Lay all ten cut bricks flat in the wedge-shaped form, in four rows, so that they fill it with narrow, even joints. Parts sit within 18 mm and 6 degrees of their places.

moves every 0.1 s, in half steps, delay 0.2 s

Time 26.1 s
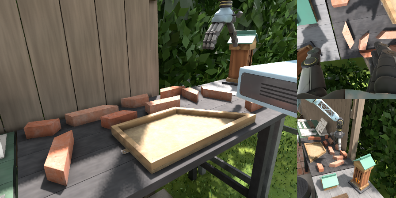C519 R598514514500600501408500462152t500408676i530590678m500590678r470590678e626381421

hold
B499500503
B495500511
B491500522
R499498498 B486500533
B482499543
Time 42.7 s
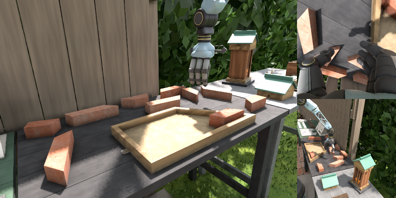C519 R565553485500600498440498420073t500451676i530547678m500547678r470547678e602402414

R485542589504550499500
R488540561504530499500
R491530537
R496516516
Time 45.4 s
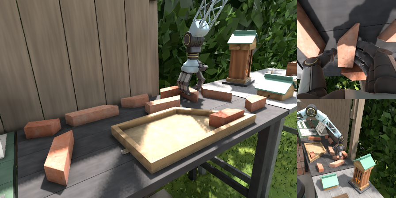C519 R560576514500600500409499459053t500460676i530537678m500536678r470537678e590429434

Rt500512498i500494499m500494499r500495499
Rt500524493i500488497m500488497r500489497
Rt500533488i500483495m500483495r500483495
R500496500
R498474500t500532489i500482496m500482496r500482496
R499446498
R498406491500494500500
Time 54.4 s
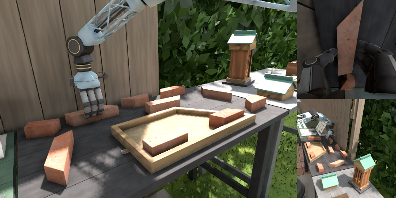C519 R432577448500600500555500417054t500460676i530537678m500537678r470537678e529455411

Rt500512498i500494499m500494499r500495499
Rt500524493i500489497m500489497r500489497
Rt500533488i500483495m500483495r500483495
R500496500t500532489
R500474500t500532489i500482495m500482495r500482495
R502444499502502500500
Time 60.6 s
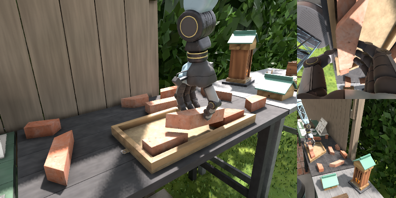C519 R541561401511598515445494583047t500464675i530534678m500535678r470535678e554386351

R499486498510500494500
hold
R500494500502500499500
hold
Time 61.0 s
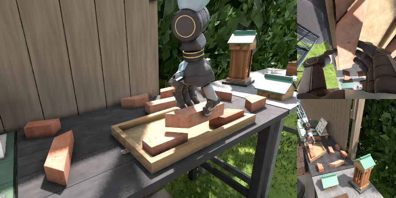C519 R541558401516596522444490582047t500464675i530534678m500535678r470535678e549388339

hold
hold
hold
hold
R498500500501500502500
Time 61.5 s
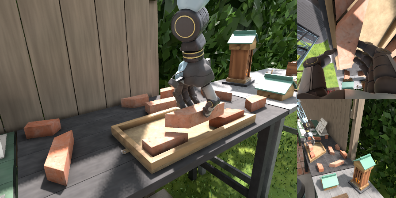C519 R541558401517596523444490582047t500464675i530534678m500535678r470535678e548388338

R498510500
R499524498500500502500
R500534498
R502538499
R505536497
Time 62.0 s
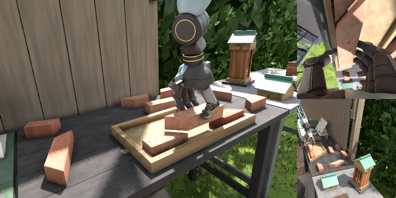C519 R540562401516596523444489582047t500464675i530534678m500535678r470535678e545390339

R507530496
R507522496
R507512497
R505504497
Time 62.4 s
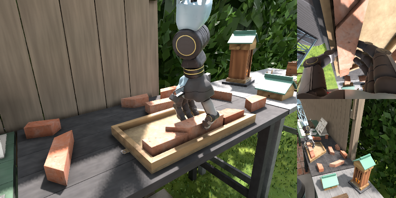C519 R541571401516596523444489582047t500464675i530534678m500535678r470535678e537396344

R500498498
hold
R500496500
hold
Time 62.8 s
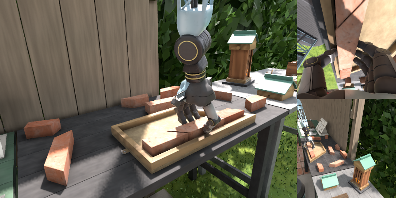C519 R542573401516596523444489582047t500464675i530534678m500535678r470535678e536398345

R500502500t500524493i500487497m500487497r500487497
Rt500508498i500496499m500495499r500495499
R500502500t500499500i500501500m500501500r500501500
hold
R502498499t500499500
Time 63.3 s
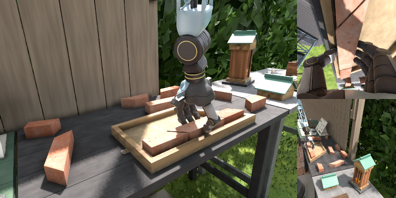C519 R542573401516596522444490582049t500463675i530535678m500536679r470536678e536398346

R502476499t500498501i500500499m500500499r500501500
R499448504t500497500i500502500m500502500r500503500
R488420518499500504500t500492501i500508500m500507500r500507500
R472410541497500505500t500489500i500511500m500510500r500509500
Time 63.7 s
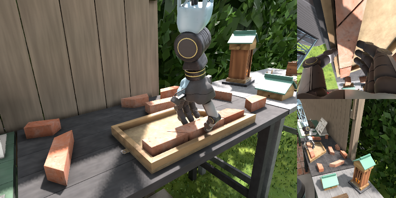C519 R542570401516596523444490582052t500461675i530536678m500537678r470537678e537397345

R455436568495502505500m500509500r500508500e543474518
R440474589495502505500e497508540
R430496599495500505500
R428498604495500505500
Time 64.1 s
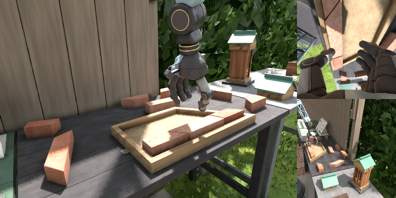C519 R535555411512597520445489583070t500452675i530546678m500546678r470546678e551387344

R428494606494502507500
R423496609494502509500t500500501
R425496612494500509500
R427496612494500509500
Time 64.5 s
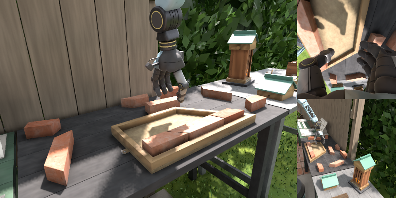C519 R520554434509598516446491584073t500450675i530547678m500547678r470547678e547393359

R425498610496502509500
R423498609496502509500
R423504609496500509500
R425514610494500509500
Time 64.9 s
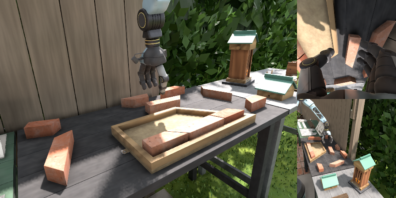C519 R505554458504599511448492585073t500450676i530547678m500547678r470547678e543402376

R434528600494500509500
R443540585496502507500
R457542562499502506500
R471536538501500504500
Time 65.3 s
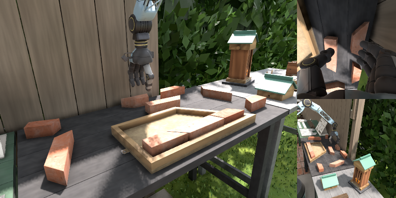C519 R490557481499600506448494585073t500450676i530547678m500547678r470547678e539418394

R485520519
R495508505
hold
hold
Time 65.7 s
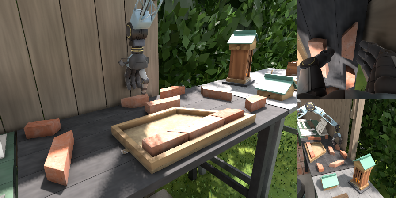C519 R485564489497600505448494585073t500450676i530547678m500547678r470547678e536430402

hold
R500514502
R501530504501500502500
R501544504
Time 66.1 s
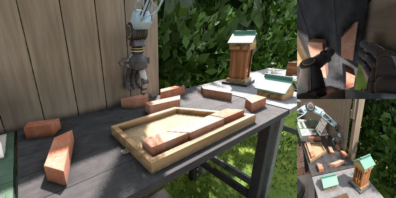C519 R485564489496600506448493585073t500450676i530547678m500547678r470547678e536430402

R501544502
R500540500
R500534498
R503518495
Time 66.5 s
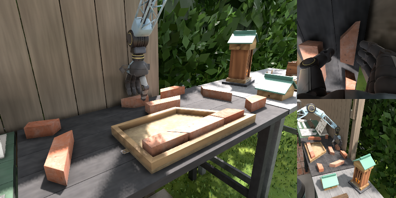C519 R485573489496600506448492585073t500450676i530547678m500547678r470547678e535434405

R509506490
R512498482
R516498477
R514500476
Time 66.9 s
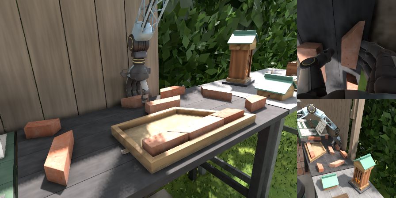C519 R486577488495600507449492585074t500450676i530548678m500548678r470548678e535436405

R511502480i500497500m500497499
Rr500497499
Ri500496500
R494500507m500496500
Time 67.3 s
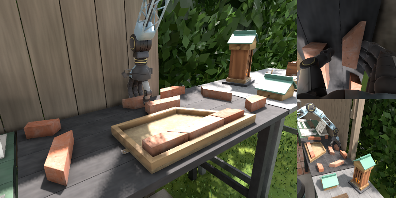C519 R488576484495600507449492585076t500450676i530550678m500550678r470550678e535432404

R488500516i500496501r500497500
R491500514i500498500m500499500r500499500
Ri500501500m500501500r500501500
hold
